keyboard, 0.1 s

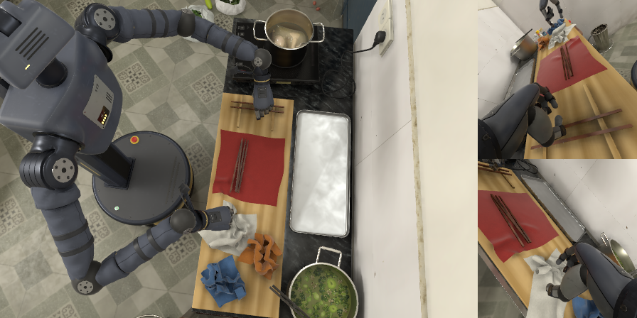R -53 1155 161, 0 100 0, 97 0 24, 28, tips 15 16 124, 15 77 125, 7 43 74, -10 41 66, -22 39 60. L 87 1211 589, 1 100 -5, -9 5 99, 7, tips 17 -31 106, 18 -63 108, 6 -44 74, -10 -40 66, -21 -39 60. Base. Camera 2007, 1 95 31, 100 -1 0

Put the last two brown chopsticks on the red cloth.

R> x1 L> d3 f1 w8 e3
